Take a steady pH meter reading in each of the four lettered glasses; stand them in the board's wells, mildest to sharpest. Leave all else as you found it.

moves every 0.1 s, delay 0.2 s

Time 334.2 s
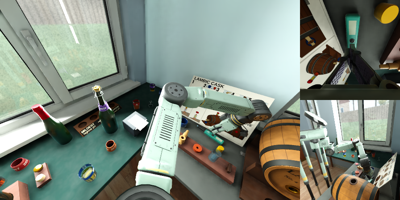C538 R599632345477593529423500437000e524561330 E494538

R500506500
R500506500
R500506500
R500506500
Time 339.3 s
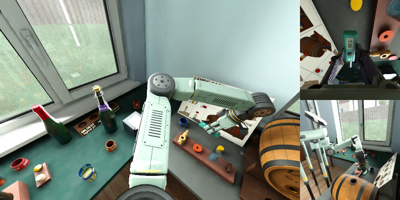C538 R581616338477593529422501437031e502548329 E494538

R447491489490488492500
R448493488490487491500e432511489
R448494487490487491500e430513483
R448495486491486490500e431515476
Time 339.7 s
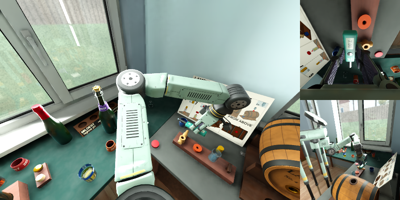C538 R562612335482596519430501429031e483548327 E494538

R449495485492486490500
R448495484492487489500
R449496484492487489500
R448497483492487488500
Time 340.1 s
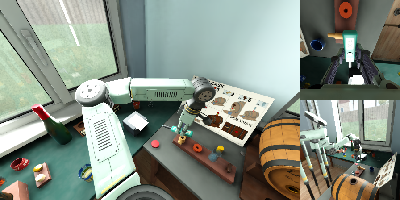C538 R540609329494600505445501416031e453554317 E494538

R449496482493487488500
R451496482494487488500
R451496482495487488500
R450495482496487488500
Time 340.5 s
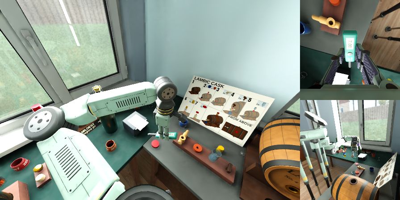C538 R518607322512599495461501408031e427565295 E494538

R451494481496487487500
R450493481496487487500
R450493481497487487500e492534427
R450492481498487487500e498521423
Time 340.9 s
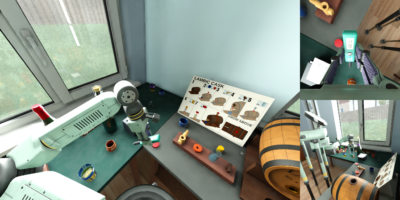C538 R497605314531595494480501402031e412581266 E494538

R450491480499487487500e505512426
R450489480499487486500e510505428
R452488482500487486500e514506441
R451487482501487487500e516504447
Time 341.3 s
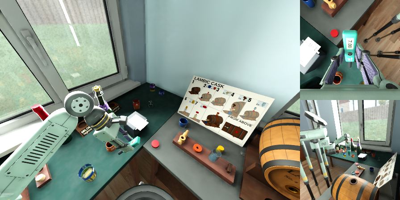C538 R474601304552586501501500400031e413592227 E494538

R452486482501487488500e516500454
R453485483502487488500e515503465
R454484485502488488500e513506473
R459486486503489489500e511501479
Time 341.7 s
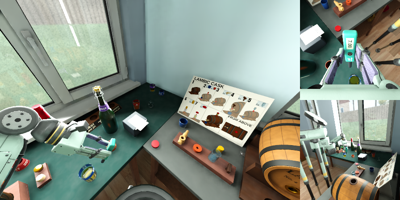C538 R453596296566574514521500402031e420594207 E494538

R465489489503491491500e508500485
R473493491502493493500e506504490
R485497496501496496500e503505496
R495500499e501502499
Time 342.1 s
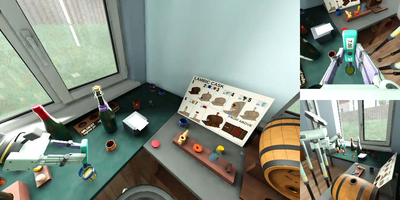C538 R438590291573563526534500406031e423594201 E494538

hold
hold
R502513501e501516504
R504526501e505528502
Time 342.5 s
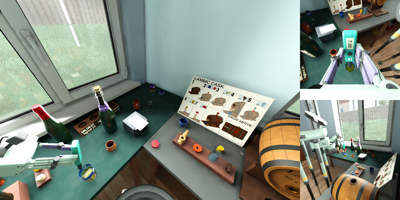C538 R434590290574560530537500407031e424596200 E494538

R503536501e508540505
R501537500e509539507
R501534500e510532504
R500525500e508523504
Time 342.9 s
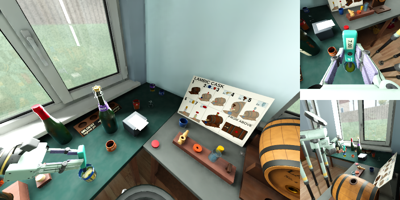C538 R435601290574560530537500407031e425606201 E494538

R500514500e504515505
hold
R500500500
hold
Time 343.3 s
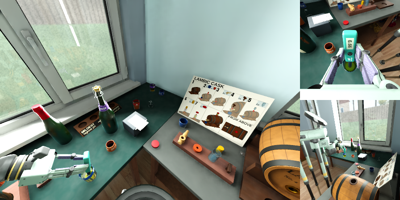C538 R436610290574560530537500407031e429617203 E494538

hold
hold
hold
hold
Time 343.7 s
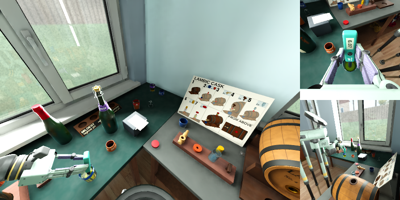C538 R436610290574561530537500407031e429617203 E494538

hold
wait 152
R500486500e495484496
R500472500e490467493
R499458500e487453493
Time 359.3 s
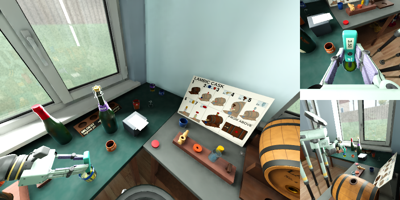C538 R436610290574560529537500407031e428615203 E494538

R497450501500499500500e488448494
R486448502500496500500e490451498
R474452504500491499500e493461501
R463457505501487499500
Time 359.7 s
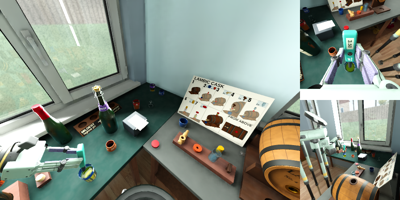C538 R435594290573561529537500407031e424599200 E494538

R459462504501485500500
R455466504500484500500
R451470504500484500500
R447475503500483500500e497475507
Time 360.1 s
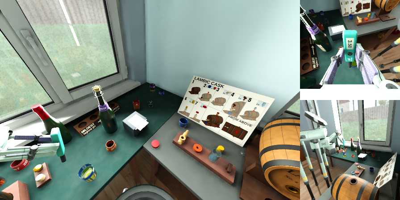C538 R421575292568561541552500414031e421585201 E494538

R447480502500483500500e497477508
R445484501500483500500e496480511
R443489500500484500500e497482512
R442494499500484501500
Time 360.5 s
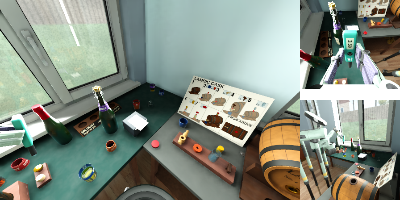C538 R400564293557561555570499429031e420574205 E494538

R442499498500483501500
R442505496500483501500
R442511494500483500500
R444518493500483500500
